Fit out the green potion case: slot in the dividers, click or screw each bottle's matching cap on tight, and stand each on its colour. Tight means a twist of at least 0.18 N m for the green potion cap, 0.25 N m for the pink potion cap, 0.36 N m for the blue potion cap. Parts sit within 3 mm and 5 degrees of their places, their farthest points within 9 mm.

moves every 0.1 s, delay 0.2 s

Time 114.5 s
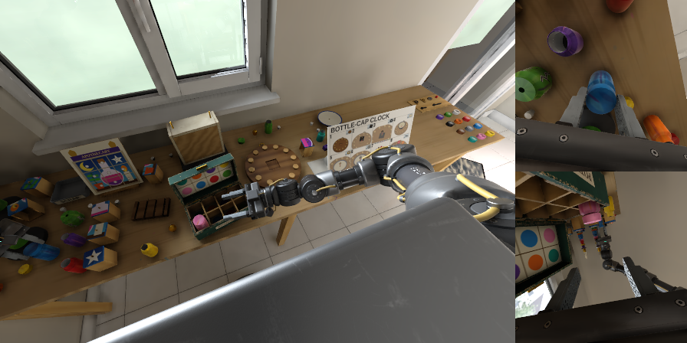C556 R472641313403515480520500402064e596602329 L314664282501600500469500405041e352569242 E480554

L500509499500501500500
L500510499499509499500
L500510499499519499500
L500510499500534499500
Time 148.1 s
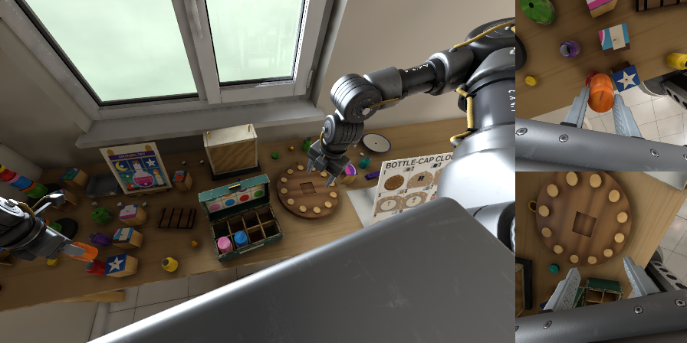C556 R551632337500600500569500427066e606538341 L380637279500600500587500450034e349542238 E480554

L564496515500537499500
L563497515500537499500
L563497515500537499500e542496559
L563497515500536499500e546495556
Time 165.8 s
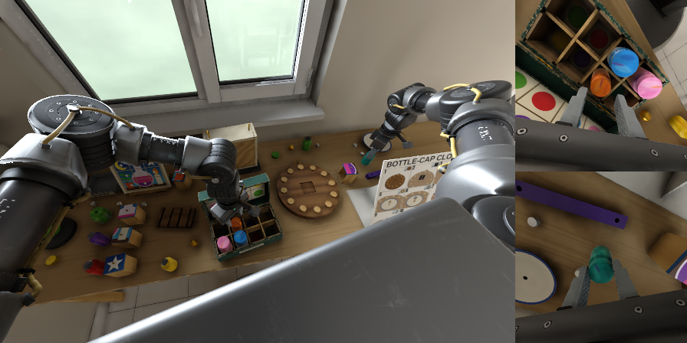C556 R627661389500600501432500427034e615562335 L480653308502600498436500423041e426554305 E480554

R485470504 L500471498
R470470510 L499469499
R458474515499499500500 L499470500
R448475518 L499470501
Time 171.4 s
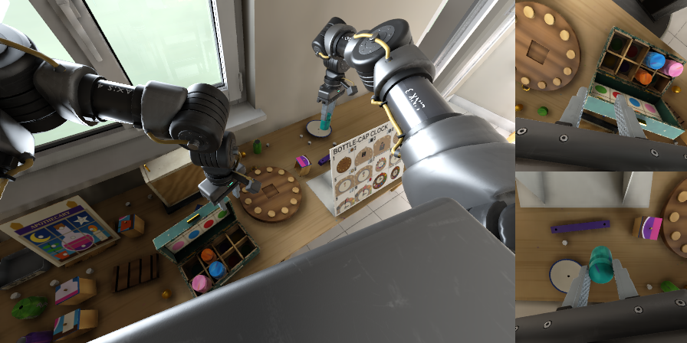C556 R569623408510599490428501430034e566542353 L480621308502600498436500423041e422529302 E480554

R470490465499469506500 L460494485
R464488457499462506500 L450492482501500501500
R459488452499457506500 L444492481
R457488449499454506500 L441491481
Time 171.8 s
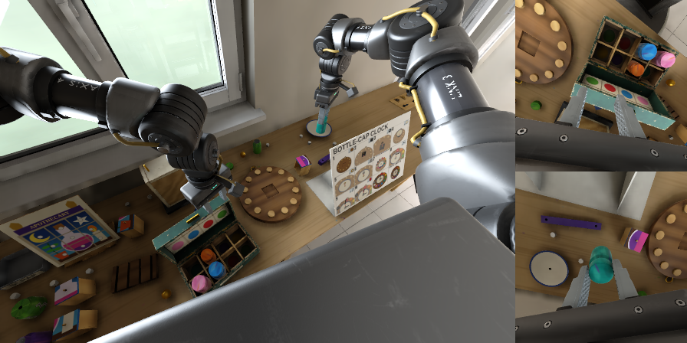C556 R562621399508599492451497413034e578533350 L469619304502600499436500423041e413524298 E480554

R457488448499454506500 L441491481e445490468
R458489448500454506500 L441492480500500501500
R459489449500455505500 L443492480
R464490454500459504500 L449493482
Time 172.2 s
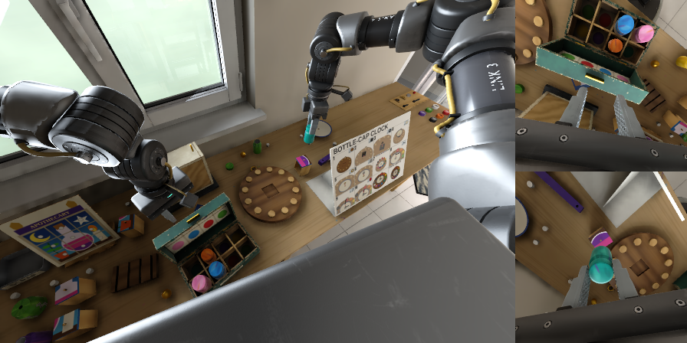C556 R544616376504600496519495402034e588524346 L444615295501600500436501423041e386520284 E480554

R469492462500465503500 L457493486
R477495473500475502500 L468495490500500501500
R485497482500483502500 L480497494
R493499491 L491499497
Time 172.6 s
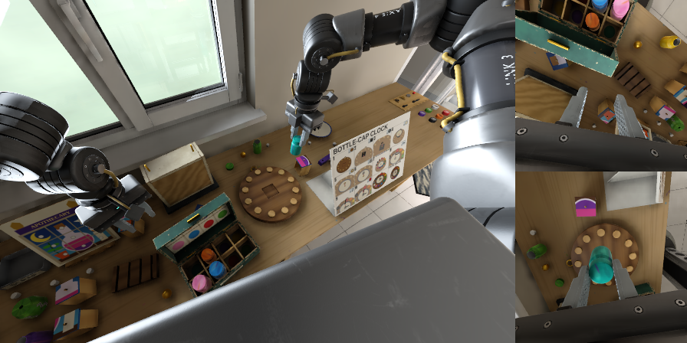C556 R532613361501600499563499422034e586520345 L426613289501600500436501423041e373520272 E480554

R499500497499497500500
hold
R500500500500500500500
hold
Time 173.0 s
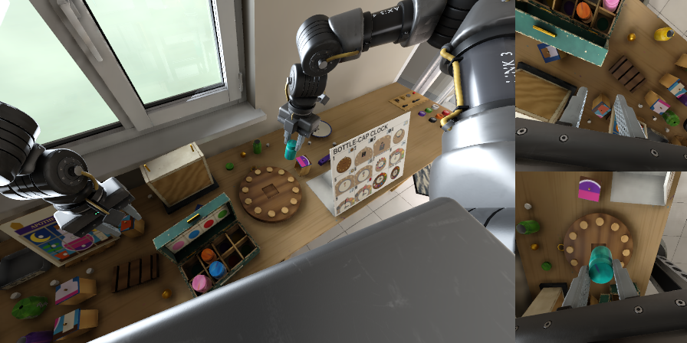C556 R528612356499600498574499433034e584519345 L421612287500600500436500423041e368520266 E480554

hold
hold
hold
B500500501
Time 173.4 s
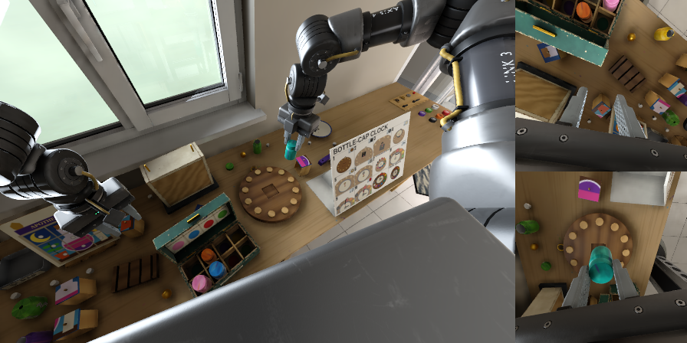C556 R528612356499600499574499433034e584519345 L421612287500600500436500423041e368520267 E480554

B500500502
B500500504
B500500504
B500500505
B500500505
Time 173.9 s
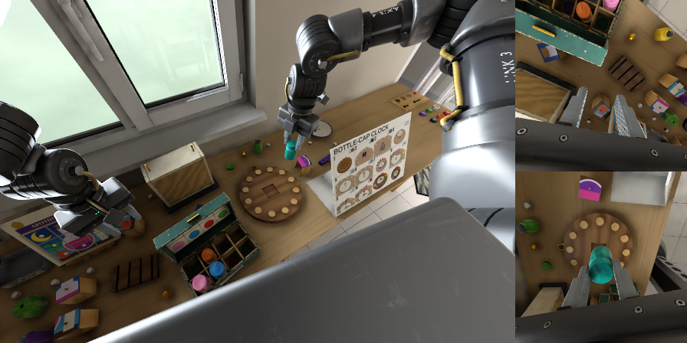C556 R528612356499600498574499433034e584519345 L421612287500600500436500423041e368520266 E480554

B500500506
B500500506
B500500507
B500500507
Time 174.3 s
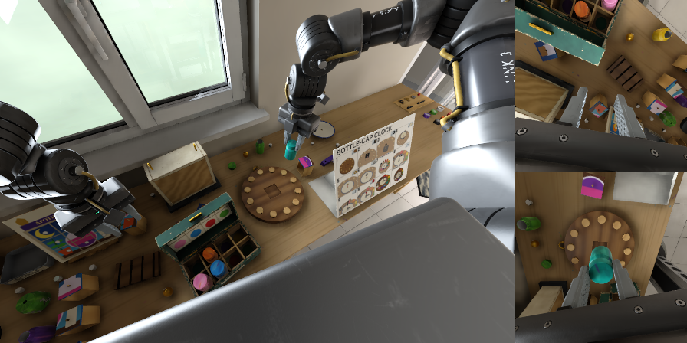C556 R528612356499600498574499433034e583519346 L421612287500600500436500423041e368520266 E480554

B500500508
B500500508
B500500509
B500500509
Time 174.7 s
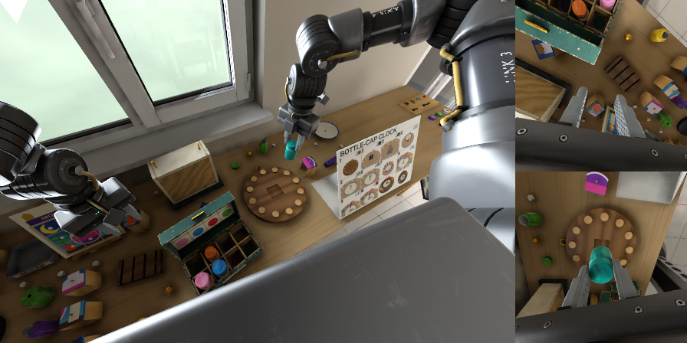C556 R528612356499600498574499433034e584519345 L421612287500600500436500423041e368520267 E480554

B500500509
B500500508
B500500509
B500500509
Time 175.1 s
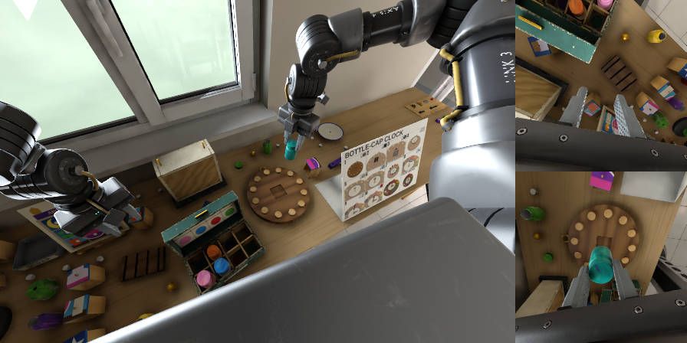C556 R528612356499600498574499433034e584519345 L421612287500600500436500423041e368520266 E480554

B500500509
B500500508
B500500508
B500500508
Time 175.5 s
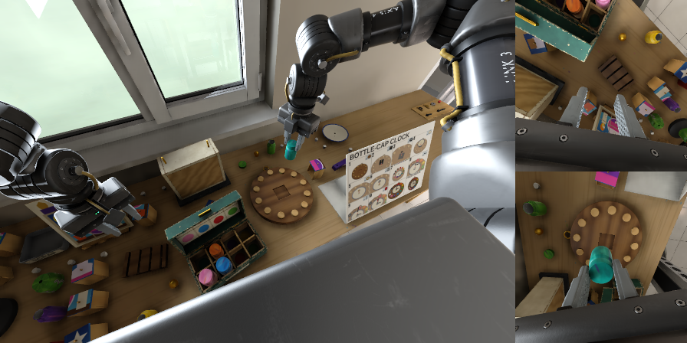C556 R528612356499600498574499433034e583519346 L421612287500600500436500423041e368520266 E480554

B500500508
B500500507
B500500507
B500500506
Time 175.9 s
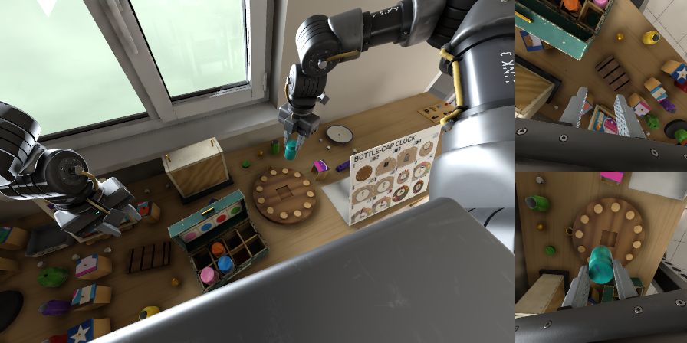C556 R528612356499600498574499433034e584519345 L421612287500600500436500423041e368520266 E480554

B500500506
B500500505
B500500504
B500500503
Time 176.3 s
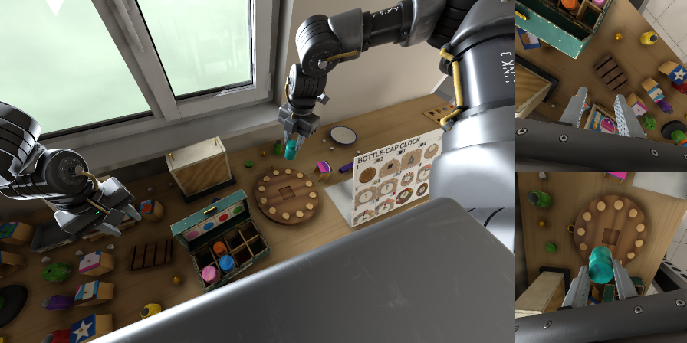C556 R528612356499600498574499433034e584519345 L421612287500600500436500423041e368520267 E480554

B500500503
hold
B500500501
hold
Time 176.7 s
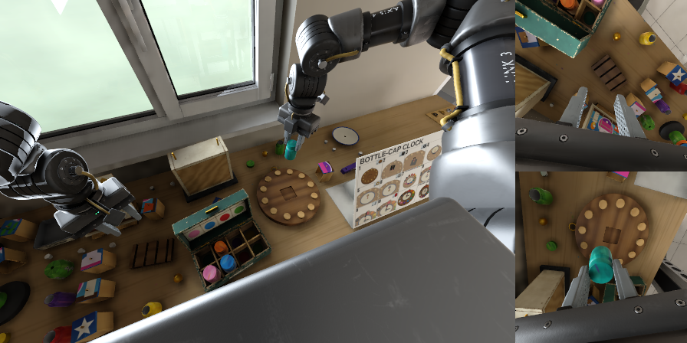C556 R528612356499600498574499433034e584519345 L421612287500600500436500423041e368520266 E480554

B500500502
B500500504
B500500506
B500500508
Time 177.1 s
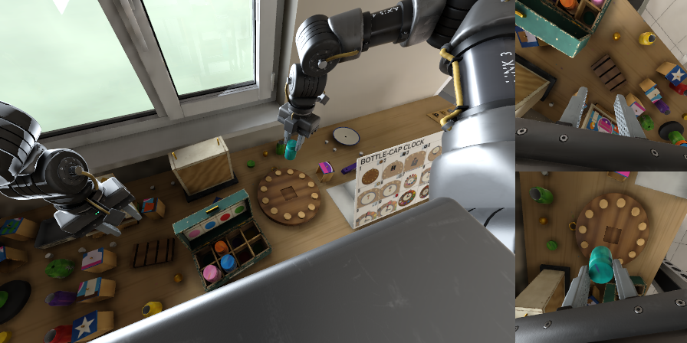C556 R528612356499600498574499433034e584519345 L421612287500600500436500423041e368520266 E480554

B500500511
B500500514
B500500515
B500500516
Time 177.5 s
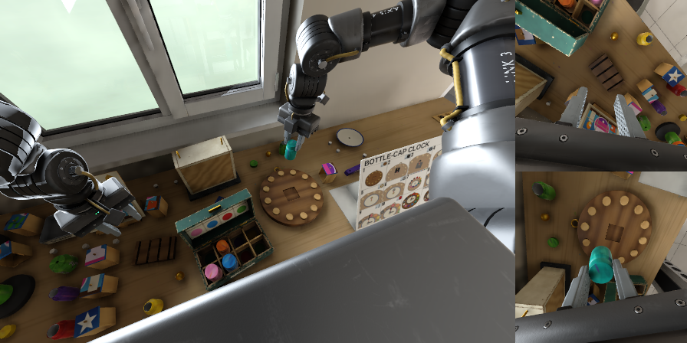C556 R528612356499600498574499433034e583519346 L421612287500600500436500423041e368520266 E480554

B500500516
B500500516
B500500516
B500500516
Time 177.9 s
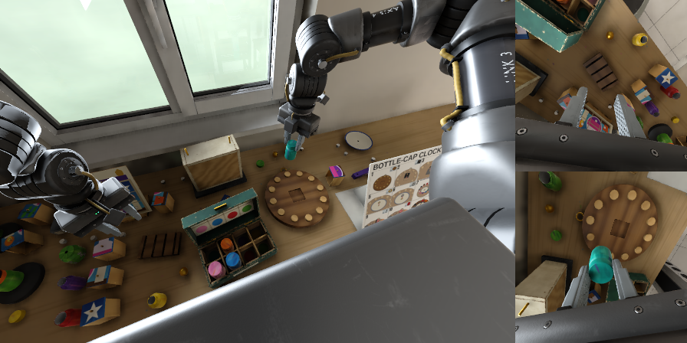C556 R528612356499600498574499433034e584519345 L421612287500600500436500423041e368520267 E480554

B500500515
B500500513
B500500511
B500500509
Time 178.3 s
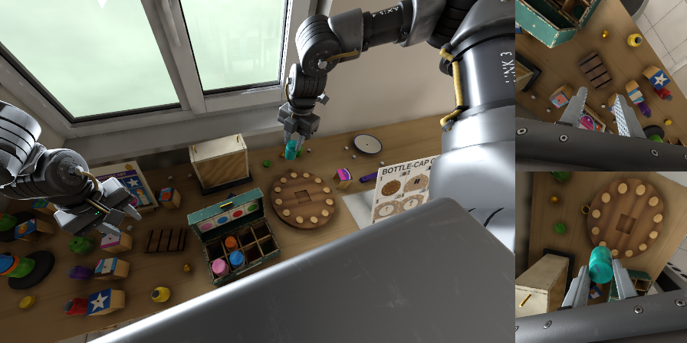C556 R528612356499600498574499433034e584519345 L421612287500600500436500423041e368520266 E480554

B500500507
B500500504
B500500504
B500500514
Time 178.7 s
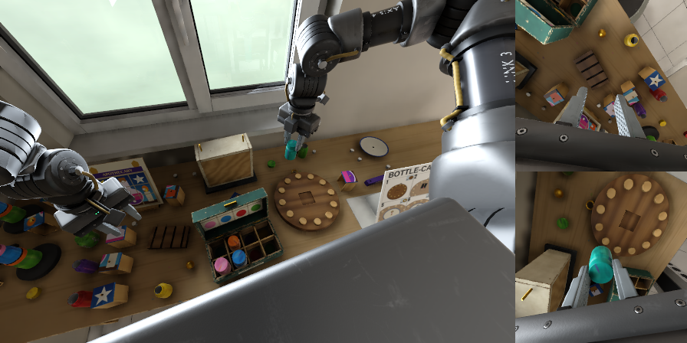C556 R528612356499600498574499433034e584519345 L421612287500600500436500423041e368520267 E480554

B500500531
R498500500 L498500499 B500500544
B500500543
B500500531
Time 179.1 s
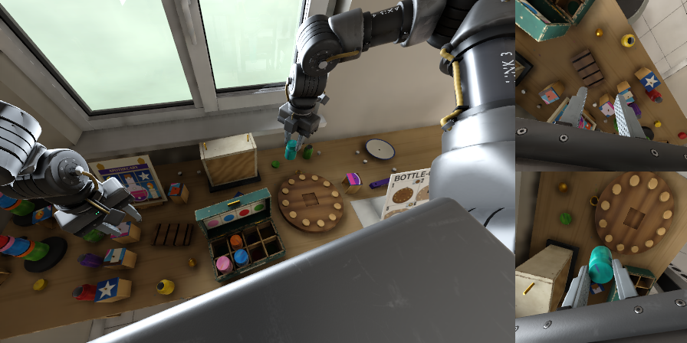C556 R528612355499600498574500433034e583519345 L420612287500600500436500423041e367520266 E480554

hold
R505500500 L504499501
hold
hold
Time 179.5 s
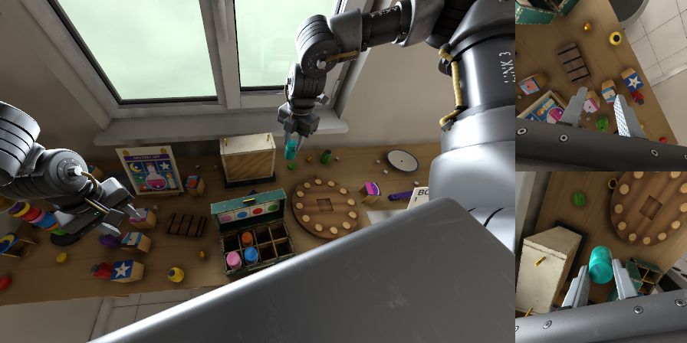C556 R528612356500600499574499433034e585519346 L421612287500600500436500423041e369520267 E480554

hold
hold
hold
hold
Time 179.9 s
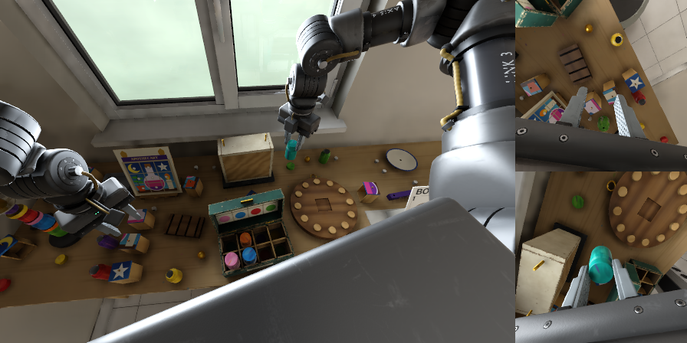C556 R528612356499600498574500433034e584519345 L420612287500600500436500423041e368520266 E480554

hold
hold
hold
R495497492500498500500
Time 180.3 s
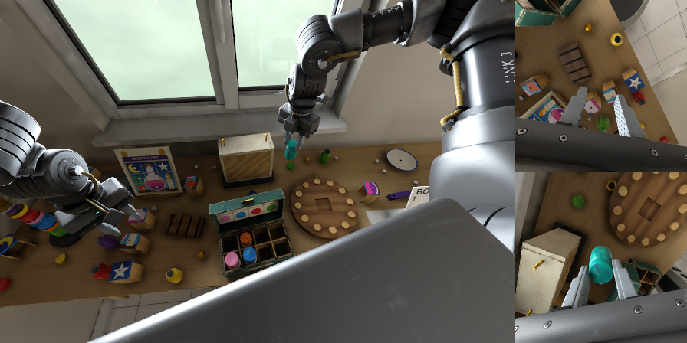C556 R528612356499600498574500433034e584519345 L420612287500600500436500423041e368520266 E480554

R491494484500496500500
R485491472500493500500
R479490464500491500500
R473489455500489500500
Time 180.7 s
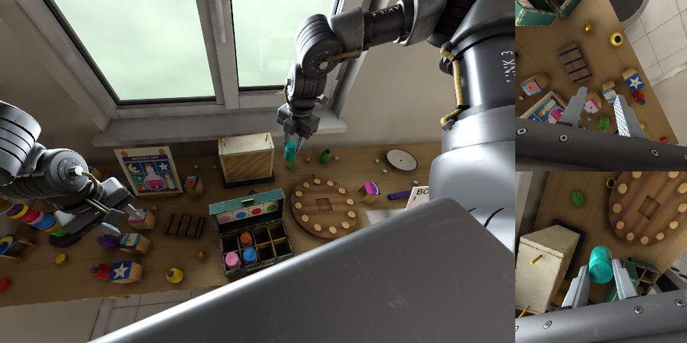C556 R526611353499600499576500435034e583518345 L421612287500600500436500423041e368520266 E480554

R468490451500488500500
R465494449499487500500e455486501
R463499450499487500500e447489500
R461504451499487500500e441494499
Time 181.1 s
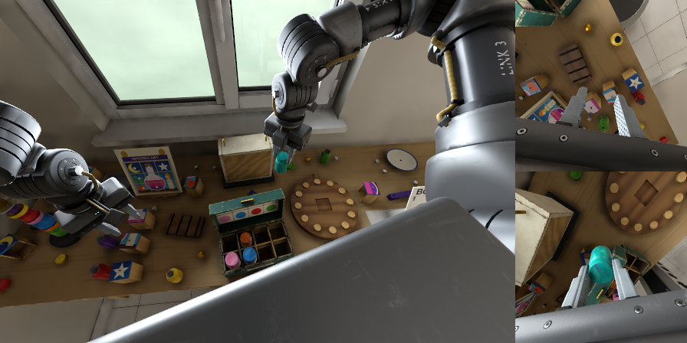C556 R515606333500600499585500448034e567512346 L421612287500600500436500423041e368520266 E480554

R460509452499487501500e438501497
R460513454500487501500
R461518456500487501500
R462526460500487500500
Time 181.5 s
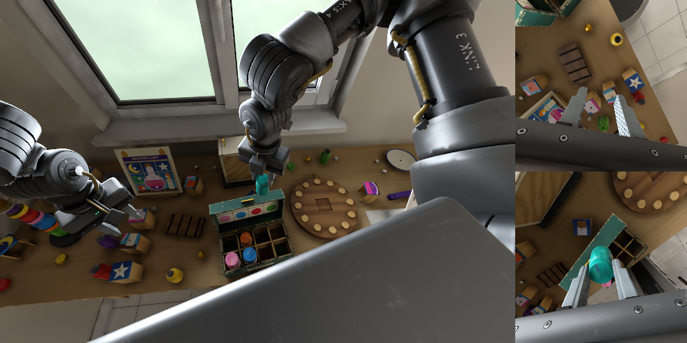C556 R500609313500600499594500465034e542512344 L421612287500600500436500423041e368520266 E480554

R464533465500487500500
R468542471500487501500
R473548478500487501500e455541489
R480548485500488501500
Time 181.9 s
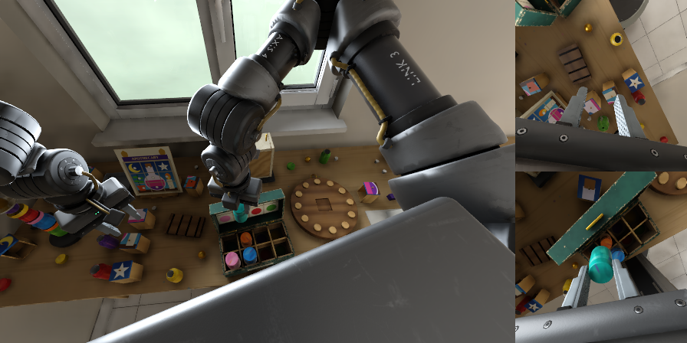C556 R486618299500600499598499480034e522519340 L421612287500600500436500423041e368520267 E480554

R486542490500490501500
R491531495500493501500
R495521497500495500500
R498511499
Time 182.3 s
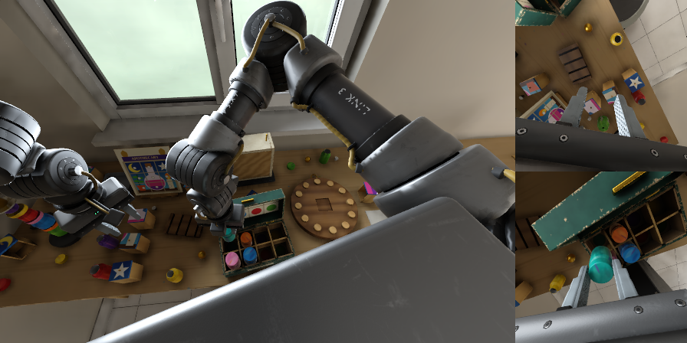C556 R478636292500600498600500497034e507535336 L421612287500600500436500423041e368520266 E480554

hold
hold
hold
hold
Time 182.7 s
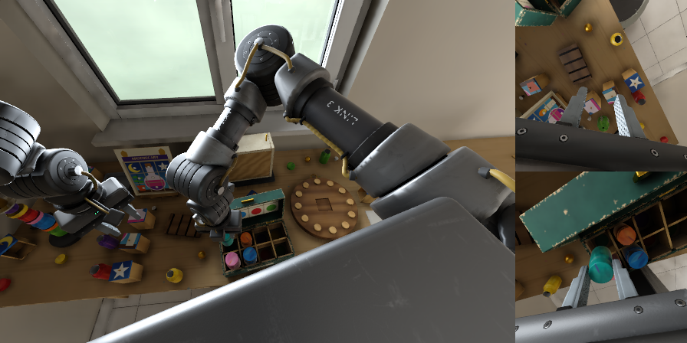C556 R476642291500600498600500501034e505541335 L421612287500600500436500423041e368520266 E480554

hold
hold
R501499500
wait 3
R501510500
R501520500501500501500
R501527500
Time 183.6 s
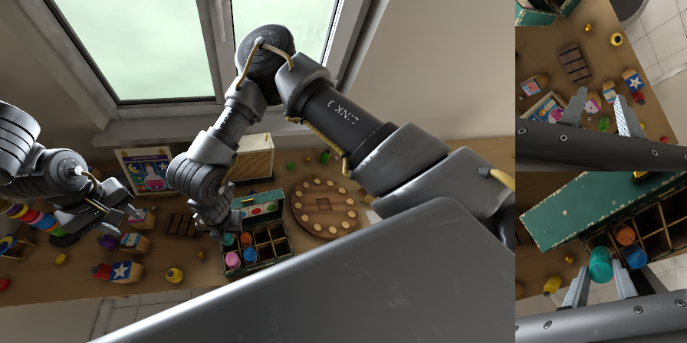C556 R476643291500600499600500501034e505541335 L421612287500600500436500423041e368520266 E480554

R500529500
R500531500
R500532500e504536501
R500529500e506536501
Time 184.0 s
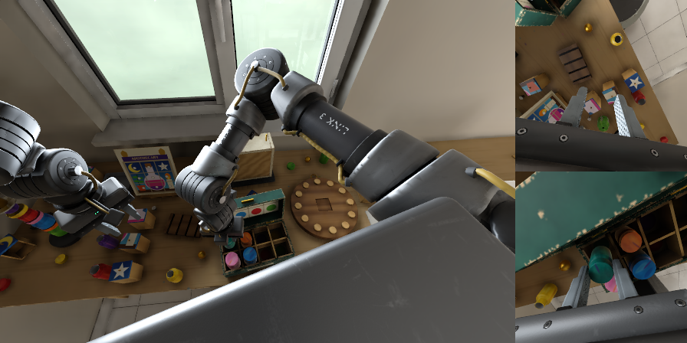C556 R477653291499600499600501501034e504549335 L421612287500600500436500423041e368520266 E480554

R500524500
R500517500
R500511500
hold
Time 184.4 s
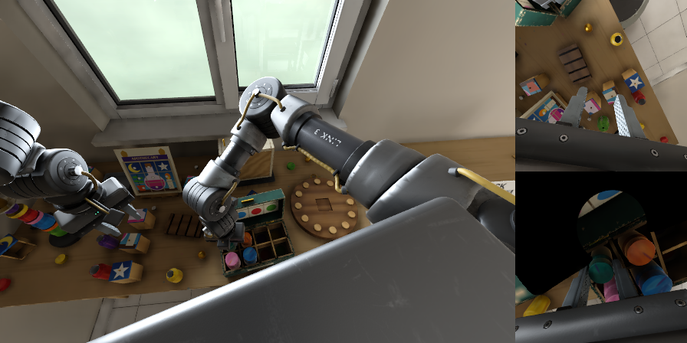C556 R476665291499600499600501501034e506563334 L421612287500600500436500423041e368520266 E480554

hold
hold
hold
R501502500500500499510
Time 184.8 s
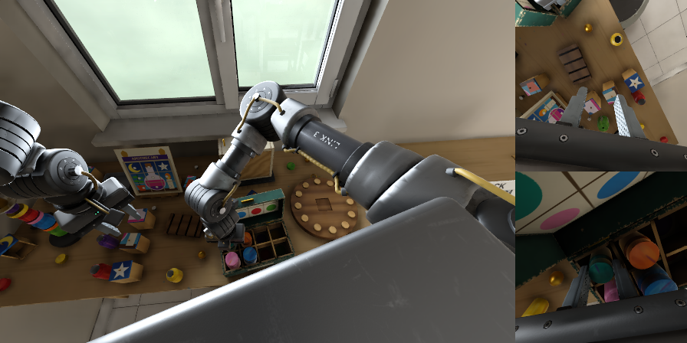C556 R476666291499600499600501501034e506564335 L421612287500600500436500423041e368520267 E480554

R501502500500500499507
hold
hold
R501499500 L501499505500497500500
